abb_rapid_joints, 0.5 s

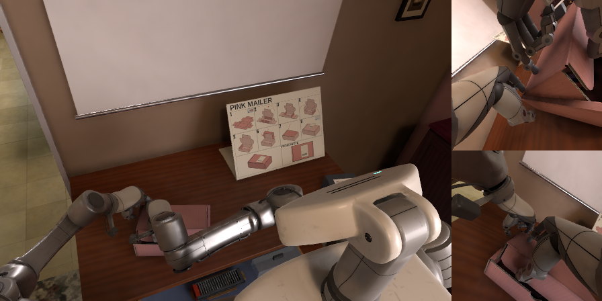R joints 59 1 -80 94 8 -99 106, 554 205 861, 21 12 -97, 97 -12 19, 47, tips 11 6 134, 16 92 135, 7 47 76, -11 44 68. L joints 44 61 -65 82 -56 28 105, 654 230 819, 24 -16 -96, -40 88 -25, 24, tips 14 -23 134, 16 -79 136, 7 -47 80, -11 -44 71. Torso joints 710. Base. Camera -63 258 1745, 67 -30 -68, -36 -93 6
T_ROB_R: MoveAbsJ [59.0,1.1,-80.1,94.0,7.6,-99.0,105.9], vmax, fine, tool0;
T_ROB_R: g_MoveTo 47.3;
T_ROB_R: Set_thumb [11.3,6.0,133.7];
T_ROB_R: Set_index [15.9,92.0,135.2];
T_ROB_R: Set_middle [6.7,46.9,76.1];
T_ROB_R: Set_ring [-10.6,43.9,67.5];
T_ROB_L: MoveAbsJ [43.6,61.0,-64.6,82.1,-55.9,27.7,105.2], vmax, fine, tool0;
T_ROB_L: g_MoveTo 23.9;
T_ROB_L: Set_thumb [14.0,-22.8,134.0];
T_ROB_L: Set_index [16.1,-79.0,135.7];
T_ROB_L: Set_middle [6.8,-46.8,80.1];
T_ROB_L: Set_ring [-10.9,-43.6,70.8];
Set_torso [709.7];
Set_base [0.0,0.0,0.0];

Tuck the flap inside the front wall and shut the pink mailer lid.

T_ROB_R: MoveAbsJ [58.4,1.0,-79.4,94.5,9.0,-98.9,105.3], vmax, fine, tool0;
T_ROB_R: g_MoveTo 34.8;
T_ROB_R: Set_thumb [11.3,7.9,133.7];
T_ROB_R: Set_index [15.9,91.6,135.1];
T_ROB_R: Set_middle [6.7,46.9,74.1];
T_ROB_R: Set_ring [-10.6,44.6,66.3];
T_ROB_L: MoveAbsJ [43.9,61.0,-64.2,81.3,-55.4,28.6,104.7], vmax, fine, tool0;
T_ROB_L: g_MoveTo 22.2;
T_ROB_L: Set_thumb [13.7,-22.4,134.2];
T_ROB_L: Set_index [16.5,-74.9,135.2];
T_ROB_L: Set_middle [6.8,-46.9,80.3];
T_ROB_L: Set_ring [-10.9,-43.8,70.4];
